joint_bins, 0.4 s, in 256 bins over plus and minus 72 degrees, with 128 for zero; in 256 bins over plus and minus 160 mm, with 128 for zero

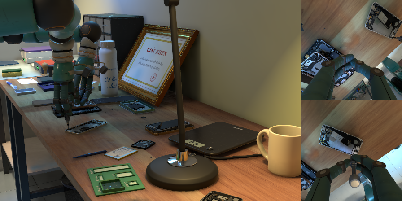R joints 115 52 -88 107 93 -77 -153, 474 -76 65, 1 0 -100, -61 -79 0, 4, tips 0 -11 144, 12 10 146, -12 11 146. L joints 100 38 -64 66 -84 96 -89, 552 70 52, -28 -13 -95, -70 -65 29, 0, tips 0 5 145, 12 -3 147, -12 -5 146. Torso joints 383. Base. Camera 172 -1256 391, 43 87 -25, 90 -45 -2

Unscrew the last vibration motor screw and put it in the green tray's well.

128 128 128 128 128 128 128 0 128 128 128 128 128 128 128 128 128 128 128 128 128 128 128 128 0 128 128 128 128 128 128 128 128 128 128 128 128 128
